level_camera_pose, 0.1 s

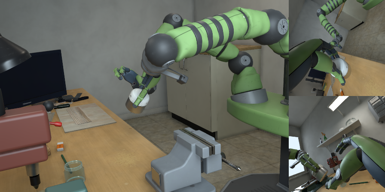R -54 207 1031, 6 13 -99, -70 -70 -14, 96, tips 15 -15 144, 23 96 144, 6 96 144. L -29 212 862, -47 79 39, -26 30 -92, 62, tips 13 -3 145, 23 -79 145, 6 -80 144. Camera 413, -2 24 97, 100 7 0
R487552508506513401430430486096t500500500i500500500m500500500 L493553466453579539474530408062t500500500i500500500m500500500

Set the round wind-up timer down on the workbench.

R486552511507513401430430486095t500501500 L492557467466590528486525404047t502477503i498519497m500512497
